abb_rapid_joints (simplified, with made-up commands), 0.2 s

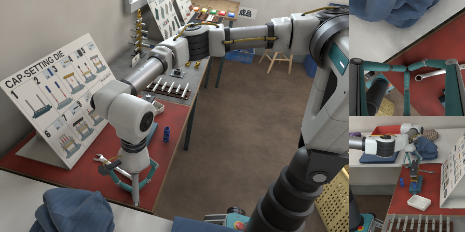R joints 82 -1 -95 73 -101 82 -41, 476 184 -16, 0 0 -100, 45 -90 0, 7, tips 0 -8 166, 9 5 167, -9 5 167. Torso joints 312. Base. Camera 313 575 597, 15 -79 -60, -96 -25 9
MoveAbsJ [81.5,-0.8,-95.1,72.8,-100.6,81.6,-41.5], v10, fine, tool0;
g_MoveTo 6.8;
Set_thumb [0.0,-8.3,165.8];
Set_index [9.2,5.0,166.9];
Set_middle [-9.4,5.2,167.2];
Set_torso [311.6];
Set_base [0.0,0.0,0.0];

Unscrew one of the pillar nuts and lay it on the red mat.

g_MoveTo 10.6;
Set_thumb [0.0,-10.0,165.9];
Set_index [11.2,6.0,166.9];
Set_middle [-11.4,6.2,167.2];
